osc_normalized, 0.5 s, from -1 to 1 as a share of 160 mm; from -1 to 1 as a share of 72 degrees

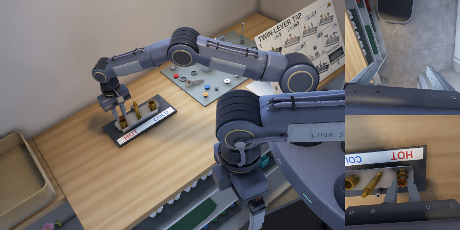R 581 -536 78, 0 0 -100, 96 27 0, 21. L 427 127 382, 0 0 -100, 0 100 0, 110. Base. Camera 591 428 974, -15 -69 -71, -93 35 -14

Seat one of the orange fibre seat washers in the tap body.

[0.001, 0.004, -0.037, 0.000, 0.000, 0.000, 0.71, 0.000, 0.000, 0.000, 0.000, 0.000, 0.000, -1.00, 0.000, 0.000, 0.000]
